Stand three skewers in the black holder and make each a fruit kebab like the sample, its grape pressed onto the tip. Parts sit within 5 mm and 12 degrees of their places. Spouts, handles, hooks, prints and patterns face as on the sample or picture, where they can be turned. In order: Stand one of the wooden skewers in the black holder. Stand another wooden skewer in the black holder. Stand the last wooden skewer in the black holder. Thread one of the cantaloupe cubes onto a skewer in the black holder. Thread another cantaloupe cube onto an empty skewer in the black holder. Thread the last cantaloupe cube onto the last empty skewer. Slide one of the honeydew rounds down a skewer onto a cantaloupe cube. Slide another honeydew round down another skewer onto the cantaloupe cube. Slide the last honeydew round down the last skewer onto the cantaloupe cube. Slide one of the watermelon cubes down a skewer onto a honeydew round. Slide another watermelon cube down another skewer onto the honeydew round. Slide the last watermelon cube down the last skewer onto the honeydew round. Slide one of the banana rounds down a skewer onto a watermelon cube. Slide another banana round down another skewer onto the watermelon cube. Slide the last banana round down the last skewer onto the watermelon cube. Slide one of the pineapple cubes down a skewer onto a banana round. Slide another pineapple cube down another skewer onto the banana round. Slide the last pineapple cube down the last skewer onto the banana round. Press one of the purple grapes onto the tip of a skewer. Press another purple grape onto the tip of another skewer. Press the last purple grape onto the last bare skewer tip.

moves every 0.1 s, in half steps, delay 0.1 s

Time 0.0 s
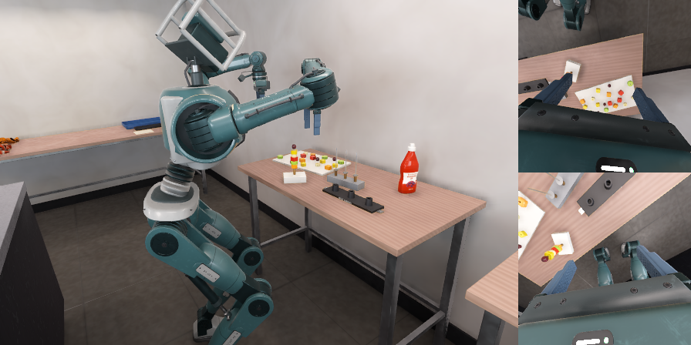C520 R545562521500600500512500401110e537518448 L499551603501600500487500599110e428509625

hold
R500494500 L500494500
R500482500e500482500 L500482500e500482500
R500470500e500468500 L500470500e500468500
R500470500e500468500 L500470500e499468502
R500482500e500480500 L500482500e500480500
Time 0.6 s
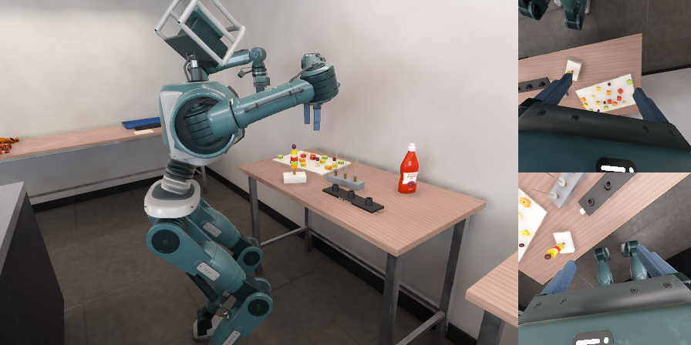C520 R545557521500600500512500401110e537515448 L499546603501600500487500599110e428505625

hold
hold
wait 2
B501500501
B509497508
B523492519
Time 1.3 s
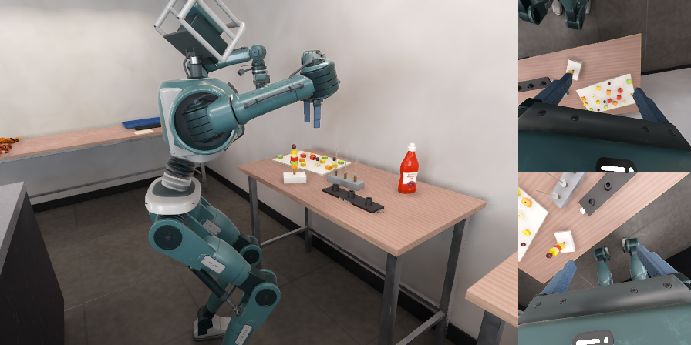C520 R545556521500600500512500401110e537512448 L499544604501600500487500599110e428502625

B537487531
B545485537
B545485538
B538488532
B525492522
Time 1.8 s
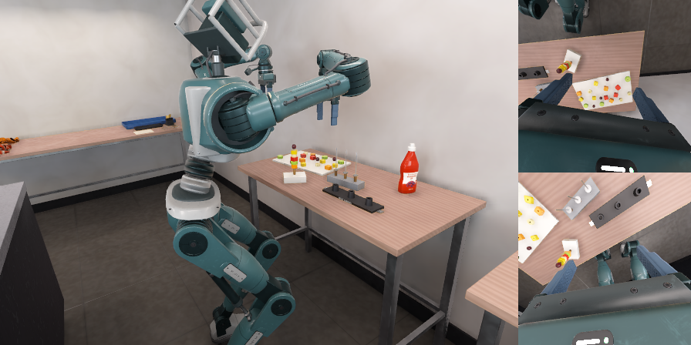C520 R562556529500600500523500403110e562512455 L507544606501600500476500597110e434502619

hold
hold
B500500500
L502500501
L509502503501498498500
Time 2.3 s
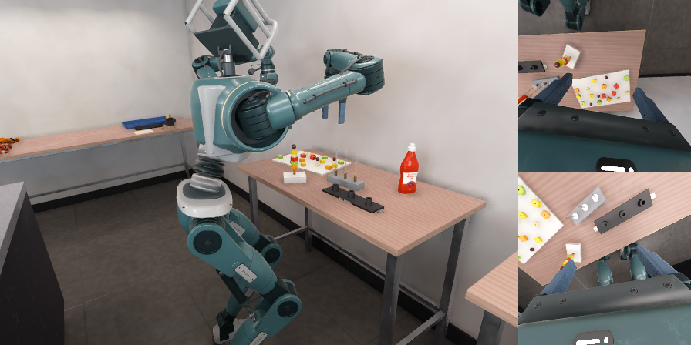C520 R566556533500600500527500404110e570512459 L509544607501600500472501596110e436502617

L509504510502496494500
L516506516504496489500
L526508522505494485500
L535508527508492482500
L541506533510490478500
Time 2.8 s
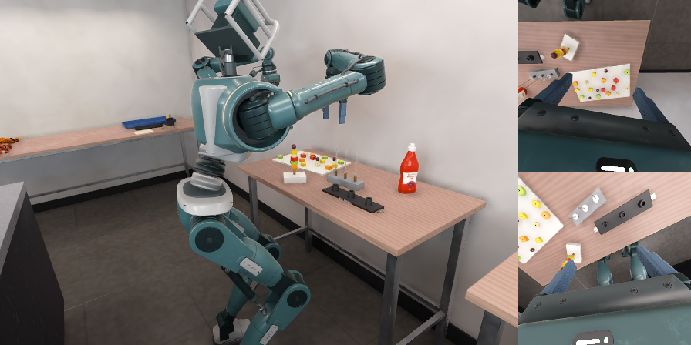C520 R567556533500600500527500404110e571512459 L513546610508600502469500595110e436504618

L548506538509490474500
L554506544510490470500
L560502548514488467500e501526511
L565496550515490463500e502530511
L569492551516492461500e502530511
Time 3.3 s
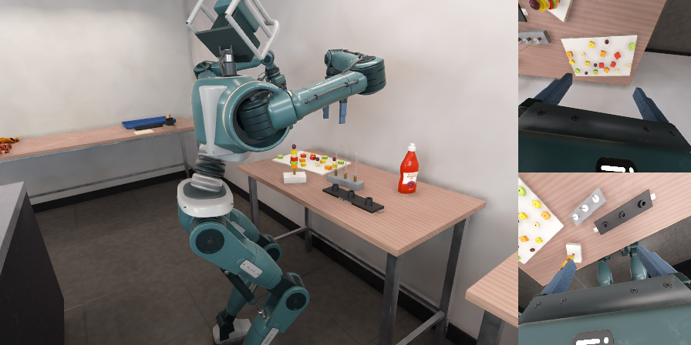C520 R567556533500600500527500404110e571512459 L527547622532593515459500591110e436510620

L573486553517492457500e507530511
L576480550518496453500e507534511
L578474544518500453500e509534511
L579464536521504452500e513530511
L580458526523508451500e515532512
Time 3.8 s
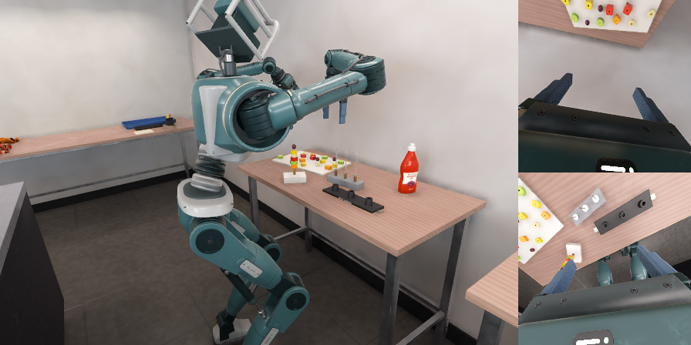C520 R567556533500600500527500404110e571512459 L547543636565570530455503589110e438519623

L579452510524514449500e521534512
L576448495525520452500e521534512
L569444477530526455500e526530511
L565442459534530457500e530528510
L558444442537534460500e531528509
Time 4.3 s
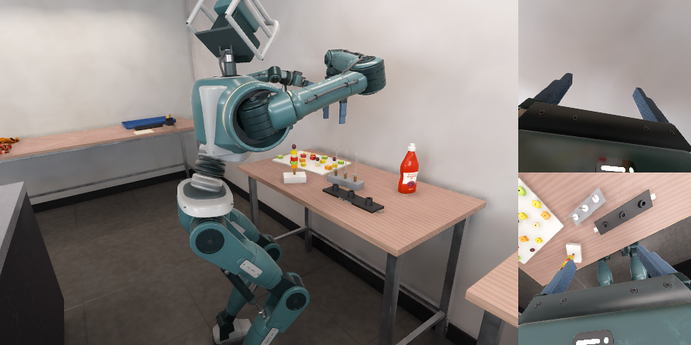C520 R567556533500600500527500404110e571512459 L568529638592527530470498595110e444528627

L551450427542538464500e533526509
L543456413547542468500e537524509
Re498498499 L536466402552542472500e540518507
L528478393557542475500e544514507
L522484376567548477500
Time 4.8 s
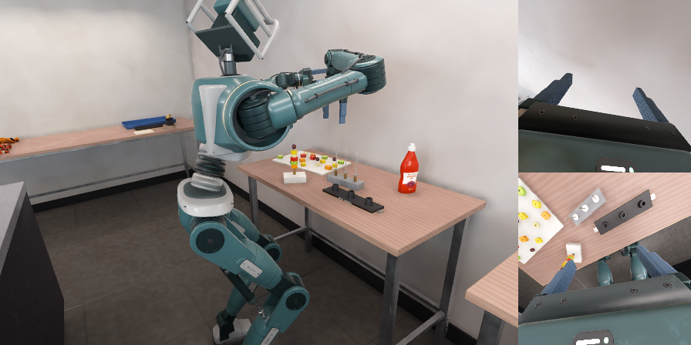C520 R567556533500600500527500404110e571512459 L581517618600490498498465594110e453535629

L514506380567546483500
L506524390566542487500e542500500
L502542397567540489500
L500560407570538493500
L495568422573536496500
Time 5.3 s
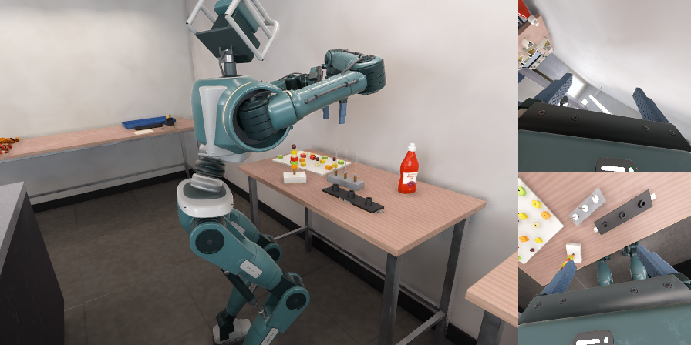C520 R567556533500600500527500404110e571512459 L585520586587493450521415548110e466535630

L493578440572534500500
L493584459571530503500
L495584479572526506500e534470495
L494582498572524506500
L497576516569520507500
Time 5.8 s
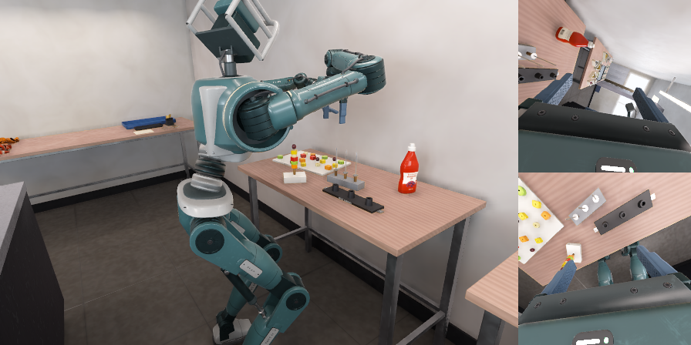C520 R567556533500600500527500404110e571512459 L584542571568536435526407476110e476530630

L499568534567514508500
L499556546563512507500e524470491
L500546555561508508500e520468492
L502534560556504509500e518468491
L502524562552502508500
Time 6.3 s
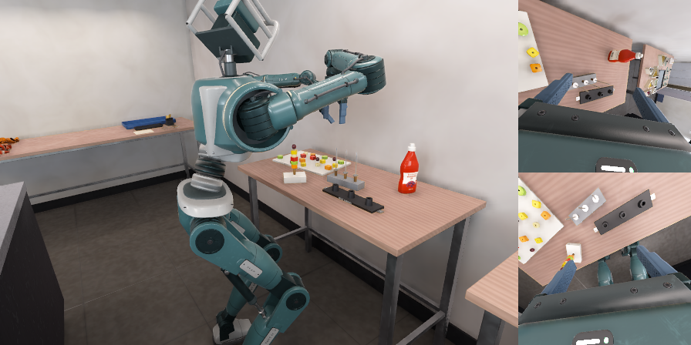C520 R567556533500600500527500404110e571512459 L584559581555574462526442423110e483523628

L502514562549502506500
L501506559543500504500
L501500553537498504500e509478493
L501496547532498505500e509476493
L501492540528498504500
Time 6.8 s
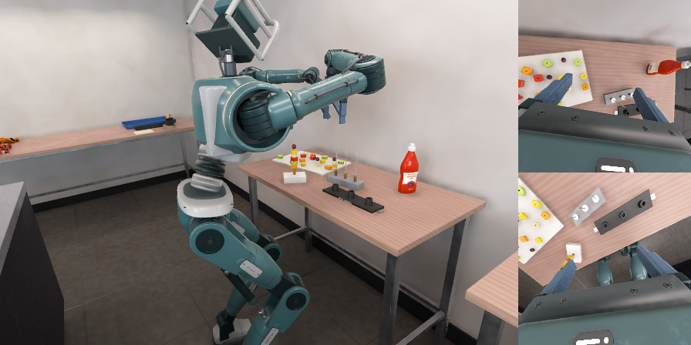C520 R567556533500600500527500404110e571512459 L584563597550587498528482406110e487517626

L502494532521498501500
L500494523515498501500
L499496515508498501500
hold
L500500500502500501500
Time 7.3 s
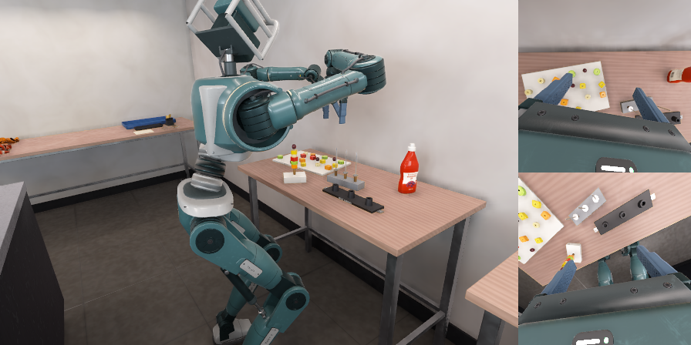C520 R567556533500600500527500404110e571512459 L584561605548587514530499404110e488514625

L500500500
hold
L500500500500500500460
R503500499 L499502497500500500460
R506500494500502500500 L498502493500500500460
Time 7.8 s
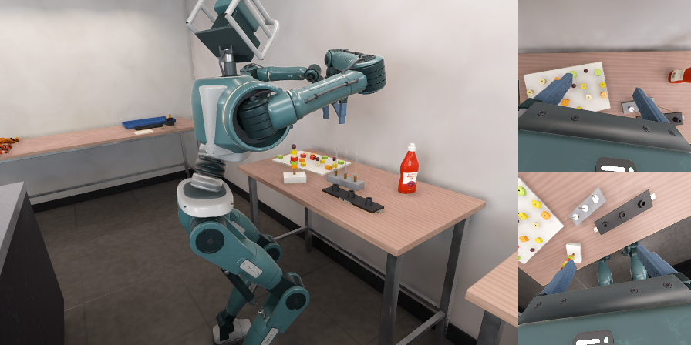C520 R567556533500600500527500404110e571512459 L584561605548587515530500404106e488514625

R520500484498508499500 L493508478500498500460
R536500470498512499500 L487514459500498500460
R552500453500516500500 L480524440500494500465
R564500438502522501500 L474534428498490499500e520492490
R569500429500526500500 L469542419498486499500e531490485
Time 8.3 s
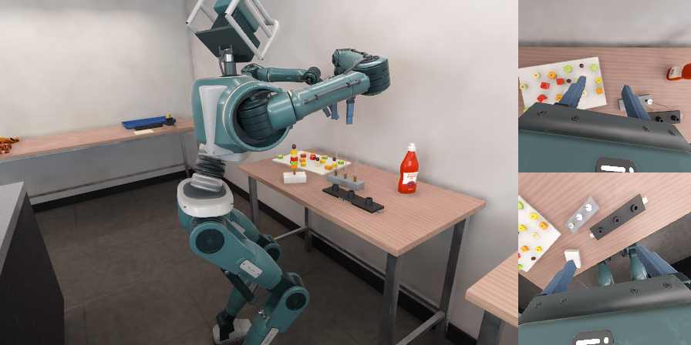C520 R575556526500600500518500402110e572512453 L581565597547586516532500405061e490514624

R567500422500526500500 L467542417500484500500e546492478
R564500419500526500500 L466546416500482500500e557494471
R561500415500526500500 L466546414500480500500
R556498412500526500500 L469552419500480500500
R551500408498526499500 L475560426498480499500
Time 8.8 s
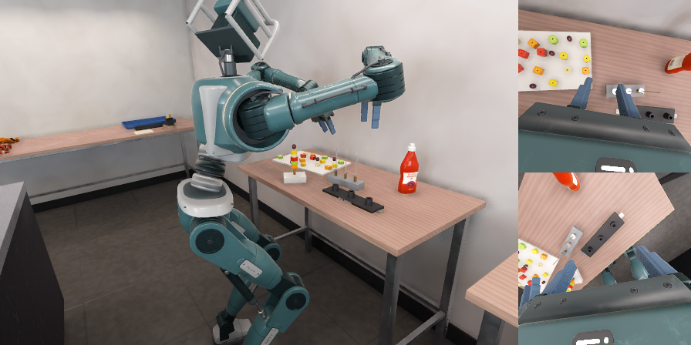C520 R593556505499600500493500400110e573515434 L572577573544586524547500411044e503512618

R547500406498526499500 L481570432498482499500
R544500405500528500500e482502435 L487576440499486502500e569530448
R538498403500528500500 L494570458499490502500e552530459
R532498401500526500500 L499558472498494499500e536532470
R526498401498526499500 L501540485
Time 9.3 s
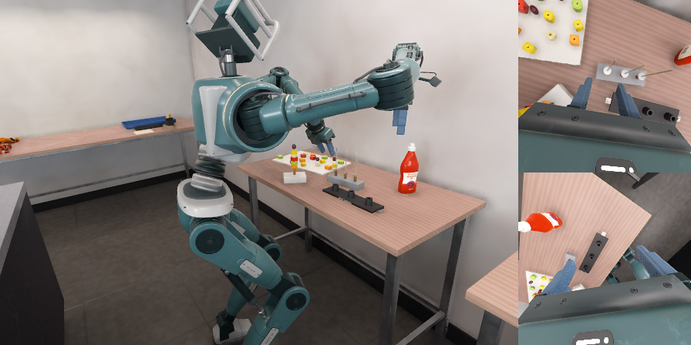C520 R606556478499600500468500405110e569516416 L568596556540587530559501419044e522519605

R520500399498526499500 L504520495
R515500397500526500500 L502508501500500500500
R511500396500526500500
R506500396500526500500
R501500401500526500500
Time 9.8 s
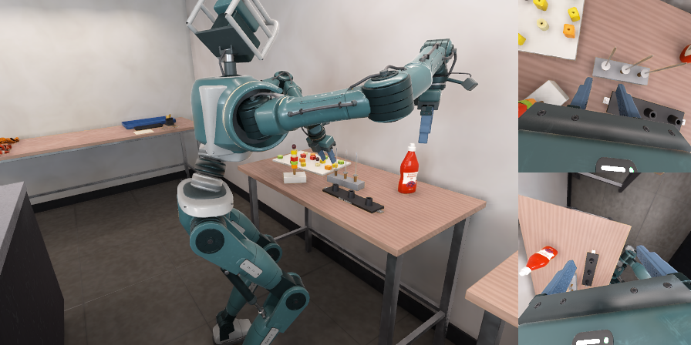C520 R611556450499600500445500416110e561520399 L568602554540587530560500420044e525523603

R498500432498518499500
R499500472
R501498498
hold
hold
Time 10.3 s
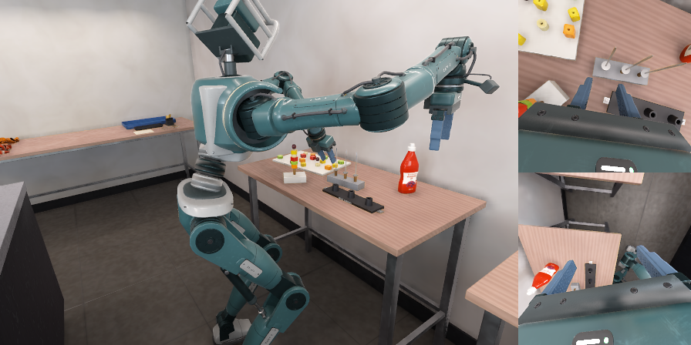C520 R611556435500600500435500424110e555522391 L568602555540587530560500420044e525523603

hold
R498502476500506500500e486496487 L504504501500500500480
R495502454502512501500 L507508505
R497502461502510501500 L511518510
R498500480500506500500 L518526517
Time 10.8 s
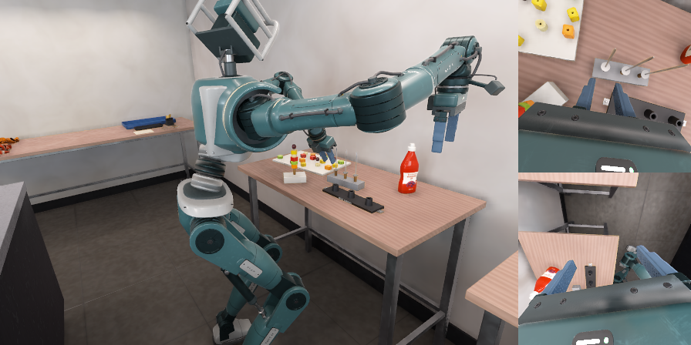C520 R611556429499600501431500428110e552521389 L570603555540587530560500420029e525523603

L523530521
L524526521
L527520520
L527516520
L520510515
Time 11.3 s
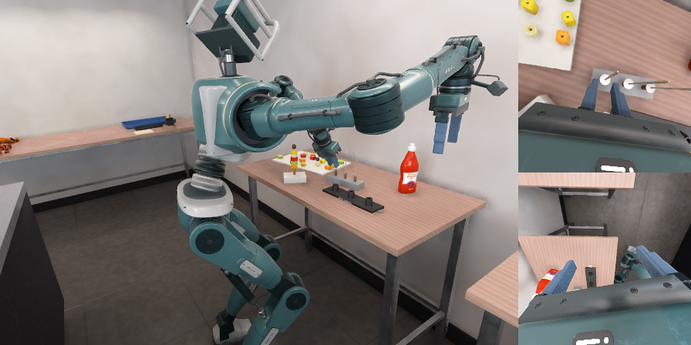C520 R611556428500600500430500429110e551522388 L576610561540587530560500420024e524528604

L512504508
hold
hold
L500500500500500500476
hold
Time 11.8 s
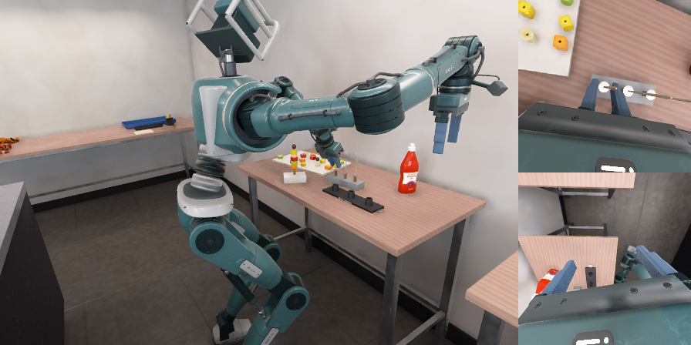C520 R611556428500600500430500429110e551522388 L578611562540587530560500420024e524528604

hold
hold
hold
hold
hold
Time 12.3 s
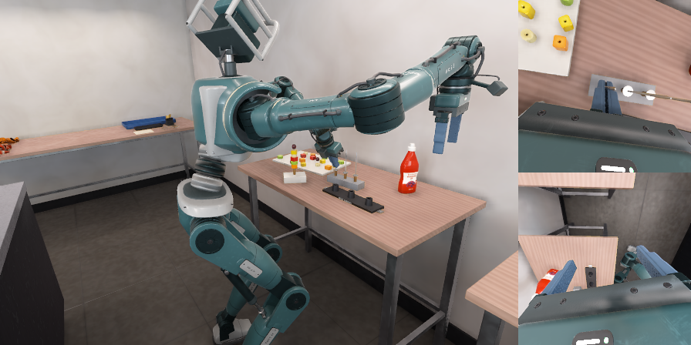C520 R611556428499600500430500429110e551522388 L578611562540587530560500420002e524528604

hold
L500496500
L500488500e501484498
L500474500
L500464500
L500466494
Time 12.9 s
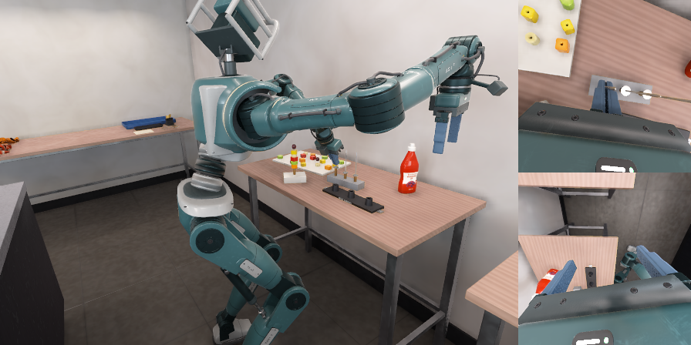C520 R611556428500600500430500429110e551521388 L578607562540587530560500420002e524526604

L501472484
L501480460
L503486436
L504490415500502500500e544498439
L504492402500504500500e546498429
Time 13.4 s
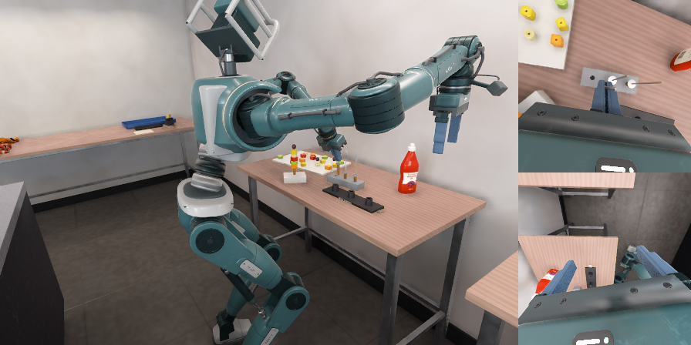C520 R611556428499600500430500429110e551521388 L579601551540587530560500420002e527523600

L506492396500504500500e544502422
L506494396498506499500e539504418
R500500500 L506494398498506499500e533508423
L504494404500504500500e528510419
L505496413500504500500
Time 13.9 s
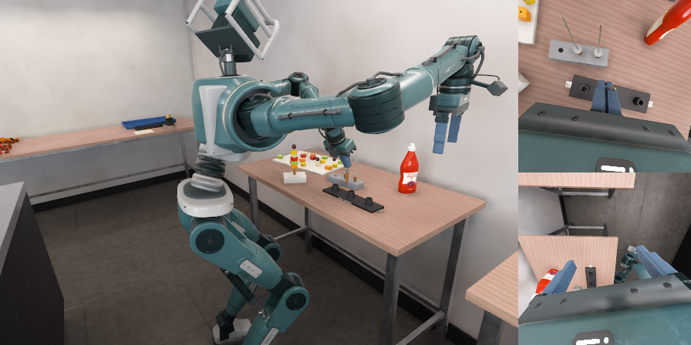C520 R611556428500600500430500429110e551521388 L581599523541587528556500417002e539524578

L505496419
L512498417498504499500
L518502413
L518502424
L515500439500502500500
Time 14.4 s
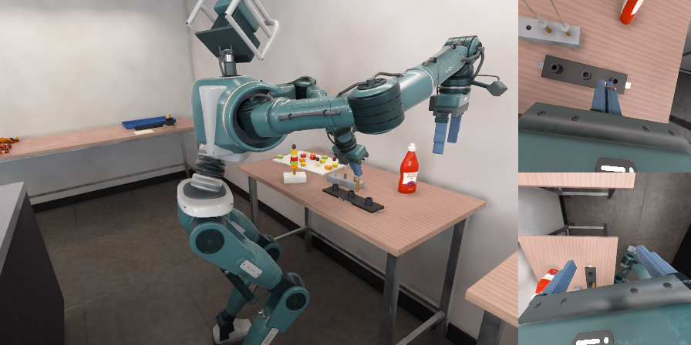C520 R611556428500600500430500429110e551522388 L584598500541587526554500416002e543527557

L509500463
L502500482
hold
L501500498
hold
hold
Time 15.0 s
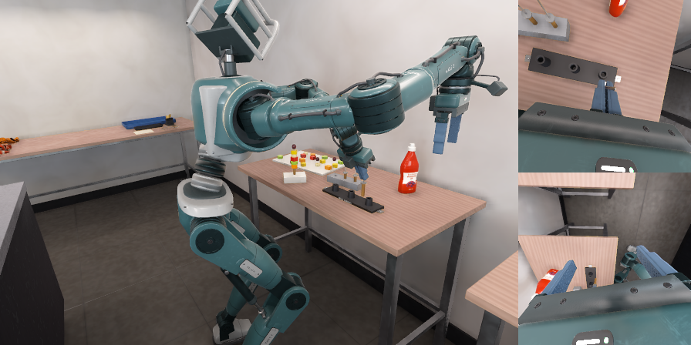C520 R611556428500600500430500429110e551522388 L585598493541587526554500416002e544529548

hold
L503500503
L508500507
L521502514
L531504519
L529506519
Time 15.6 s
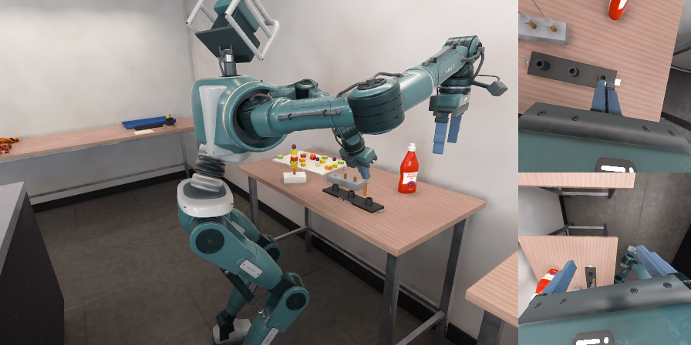C520 R611556428500600500430500429110e551522388 L589599495541587526554500416002e544530549

L522510516
L514514509
L505516504
L500516500
L501518498
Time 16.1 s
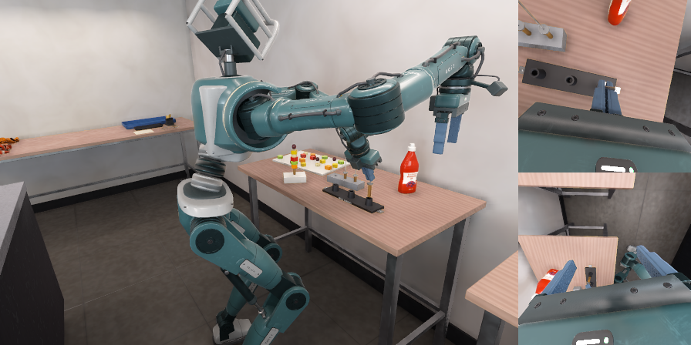C520 R611556428500600500430500429110e551522388 L593602498541587526554500416002e544532550

L501524498
L500528500
L499528502
L499526502
L500520500
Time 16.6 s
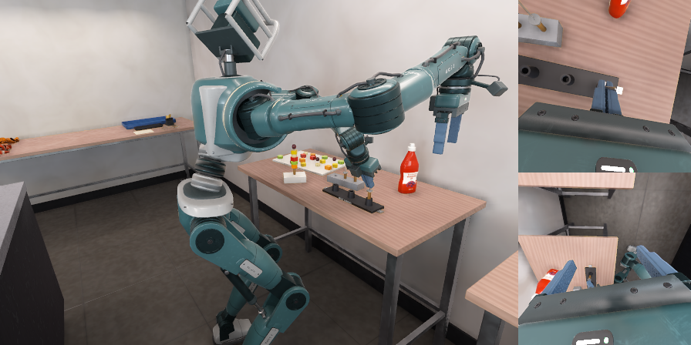C520 R611556428500600500430500429110e551522388 L593609498541587526554499416002e544536549

L500516500
hold
hold
hold
L499508502
L499502502
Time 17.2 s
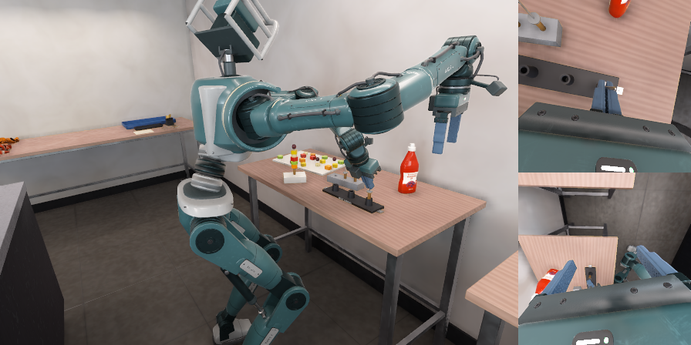C520 R610556428500600500430500429110e551522388 L593609497542587526554500416002e544536548

L500500500
L500500500500500500522
hold
hold
hold
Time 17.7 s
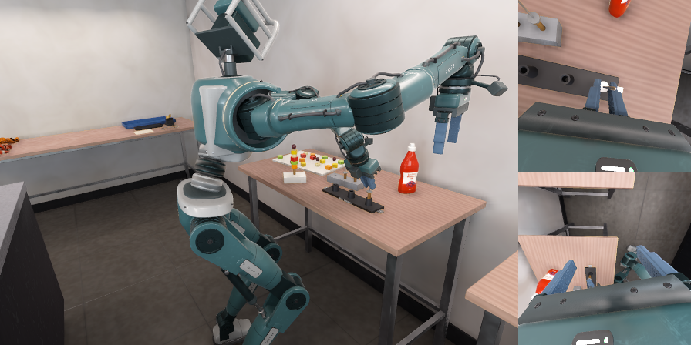C520 R611556428499600500430500429110e551522388 L593609498542587526554499416020e544536549

hold
hold
hold
L498496499
L494490498
L484478497
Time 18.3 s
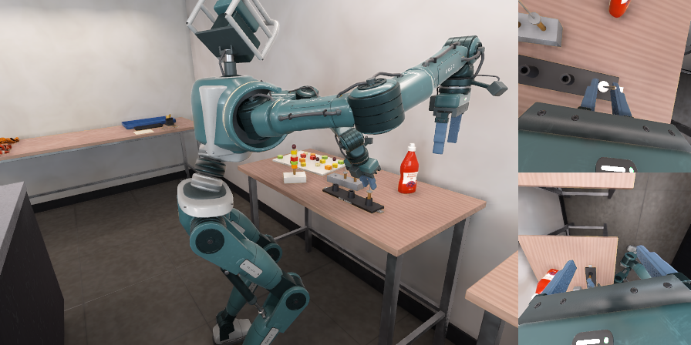C520 R611556428500600500430500429110e551522388 L593609497542587526554499416024e544536549

L472470496
L460474512
L455482531502498501500e500474538
L468490557500494500500e497474550
L486496576500494500500e495480564
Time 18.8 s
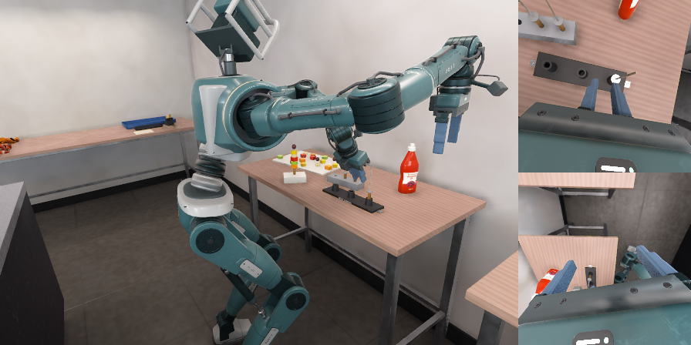C520 R611556428500600500430500429110e551521387 L583602501542587527554500416024e544530554

L498500584499494502500
L507500585499494502500
L510506588502494501500
L513508591502494501500
L512508580500496500500
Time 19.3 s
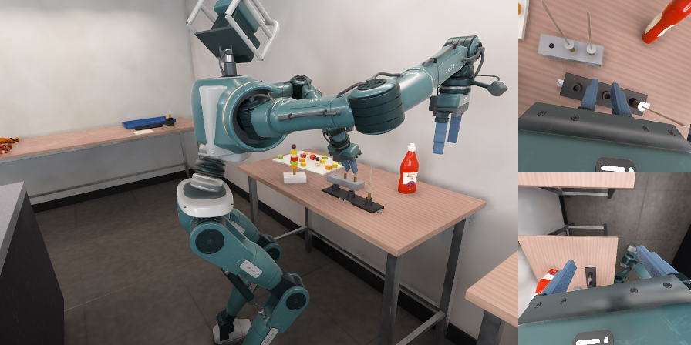C520 R611556428500600500430500429110e551522388 L584603525540587529559500419024e541527573

L510508563500498500500
L507510536
L505508517
L502504505
hold
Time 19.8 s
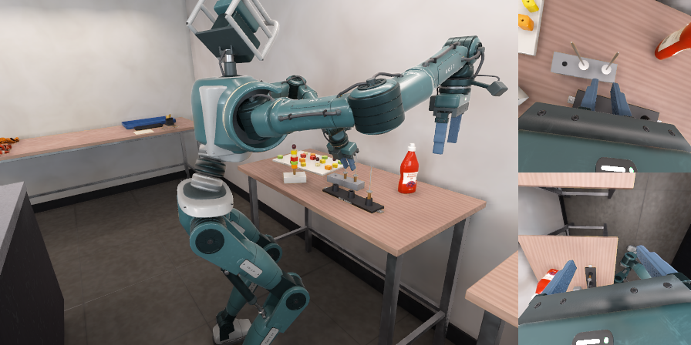C520 R611556428499600500430500429110e551522388 L586605537540587529560500420024e537527584

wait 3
L502502501
L506506502
L511514506
L514518509
L518520515
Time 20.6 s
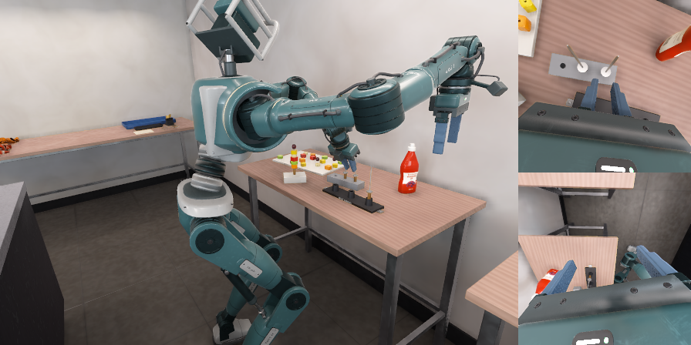C520 R611556428500600500430500429110e551522388 L588607538539587530560500420024e537528584

L522518516
L524514517
L522510516
L515506512
L506502506
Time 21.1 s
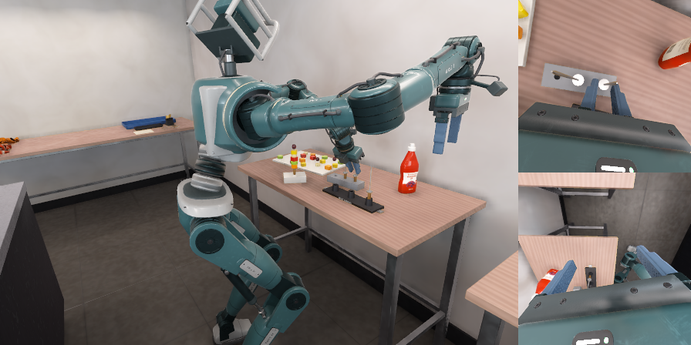C520 R611556428500600500430500429110e551522388 L593611542539587530560500420024e537531585

hold
hold
L500500500500500500476
hold
hold
hold
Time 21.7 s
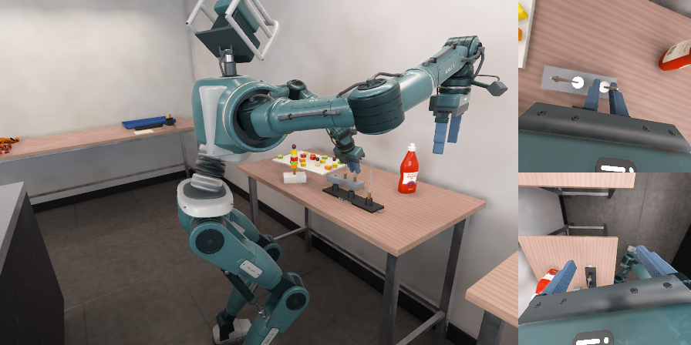C520 R611556428500600500430500429110e551522388 L594611543540587530560500420014e537532585

hold
L500500500
hold
hold
L500496500
L500488500
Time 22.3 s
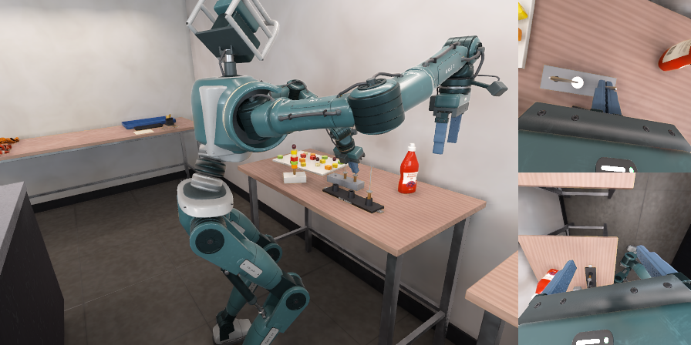C520 R611556428499600500430500429110e551522388 L594611543540587529560500420002e537532585

L500474500e497476503
L500464500
L498464495
L493470489
L483476471
